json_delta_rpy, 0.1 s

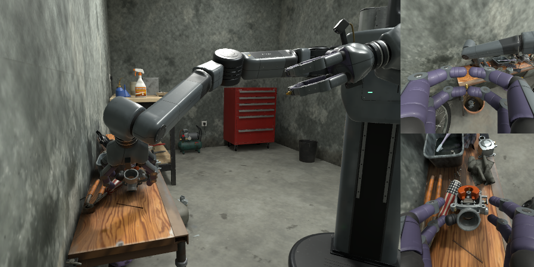R 589 -697 55, -45 -41 -79, -67 75 -1, 93, tips 22 -56 176, 22 56 176, -22 56 176, -22 -56 176. L 551 -246 339, 43 -85 -31, -89 -45 0, 2, tips 22 11 154, 22 -10 154, -22 -11 156, -22 10 156. Camera 1171 -130 337, -86 -47 -18, -48 88 0

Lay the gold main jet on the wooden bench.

{"right": {"position": {"x": 0.3, "y": 0.9, "z": 1.9}}, "left": {"grip": 0.00, "thumb": {"thumb_x": 0.0, "thumb_y": -3.1, "thumb_z": -1.6}, "index": {"index_x": 0.0, "index_y": 4.6, "index_z": -3.1}, "middle": {"middle_x": 0.0, "middle_y": 4.0, "middle_z": -3.5}, "ring": {"ring_x": 0.0, "ring_y": -4.0, "ring_z": -3.0}}}
